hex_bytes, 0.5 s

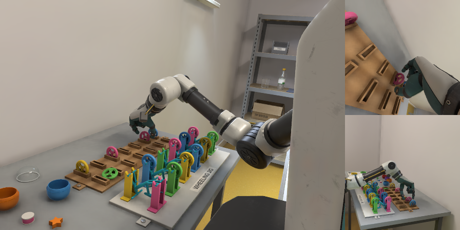R -70 317 882, 20 89 41, -89 -1 46, 32, tips 15 14 125, 15 79 125, 6 44 74, -10 40 66, -22 39 59. Base. Camera 359, 3 26 96, 100 -10 0

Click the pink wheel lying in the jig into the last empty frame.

6FB80860E800800800A9E800800800800800800800800800800800800800800800800800800
